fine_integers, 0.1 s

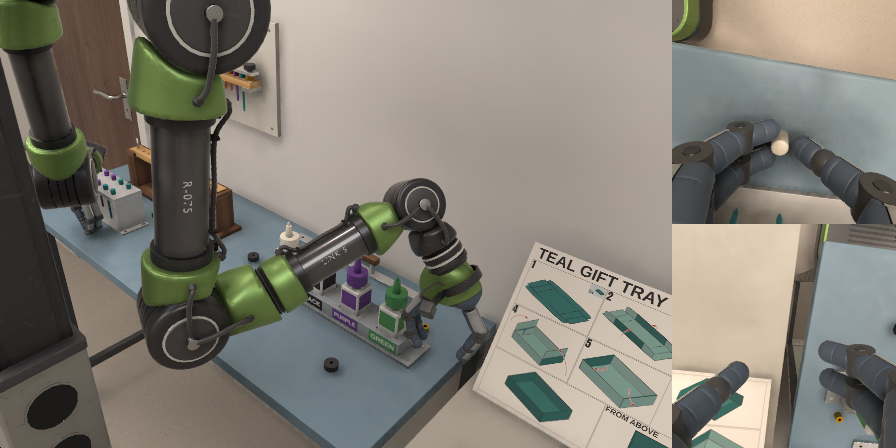R 353 -397 203, 0 0 -100, -21 98 0, 51, tips 0 -35 146, 12 33 146, -12 34 146. L 279 630 20, 0 0 -100, -7 100 0, 9, tips 0 14 145, 12 -12 146, -12 -13 146. Base. Camera -266 -710 804, 65 57 -50, 67 -74 3
35288,-39718,20298,3322,-31196,-37,5146,0,-3505,14574,1151,3339,14604,-1151,3363,14625,27856,62994,2018,-1076,31354,8,932,0,1398,14523,1152,-1189,14634,-1151,-1299,14623,0,0,0

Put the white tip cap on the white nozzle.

35285,-39713,20300,3322,-31203,-34,5166,0,-3542,14575,1152,3386,14608,-1152,3413,14630,27842,62916,1920,-1077,31355,-1,508,0,1116,14472,1152,-1088,14617,-1151,-1075,14572,10,2,1
